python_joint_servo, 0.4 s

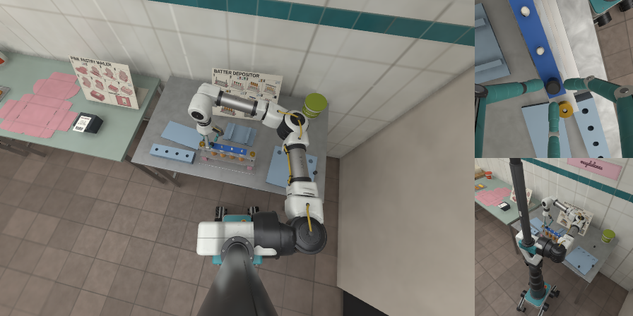R joints 88 6 -81 83 -94 98 138, 464 136 224, 0 0 -100, -46 89 0, 31, tips 0 -22 199, 19 11 200, -18 11 200. Torso joints 445. Base. Head 0 69. Camera 38 -3 1094, 36 0 -93, 0 -100 0
arm.servo_j([1.528, 0.111, -1.421, 1.446, -1.642, 1.709, 2.415])
arm.gripper.move(0.031)
arm.move_thumb(0.000, -0.022, 0.199)
arm.move_index(0.019, 0.011, 0.200)
arm.move_middle(-0.018, 0.011, 0.200)
torso.move(0.445)
base.move(0.000, 0.000, 0.000)
head.move(0.000, 1.198)

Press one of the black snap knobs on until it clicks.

arm.servo_j([1.528, 0.111, -1.421, 1.443, -1.643, 1.709, 2.412])
arm.gripper.move(0.015)
arm.move_thumb(0.000, -0.015, 0.199)
arm.move_index(0.011, 0.007, 0.200)
arm.move_middle(-0.011, 0.006, 0.200)
